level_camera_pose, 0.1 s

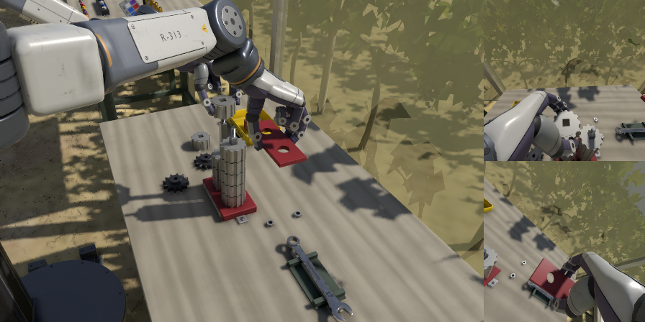R 63 375 555, 5 99 -13, 92 0 40, 45, tips 15 16 124, 24 76 126, 6 76 125, -10 43 56, -22 41 51. L -36 422 760, 35 83 -43, -77 -1 -63, 50, tips 15 -12 125, 24 -76 125, 6 -77 125, -10 -43 56, -22 -42 51. Base. Camera 677, 1 61 79, 100 -1 0
R516594389505599487592500540045t500500500i500500500m500500500r500500500l500500500 L491605440535583457423499437050t500500500i500500500m500500500r500500500l500500500 B500500500

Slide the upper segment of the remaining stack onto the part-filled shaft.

R516594389505599487592500540030t502521496i499489498m500490497r500500499l501499500 L491610440535583457423499437035t502472495i498514497m500513497r500501500l501501501
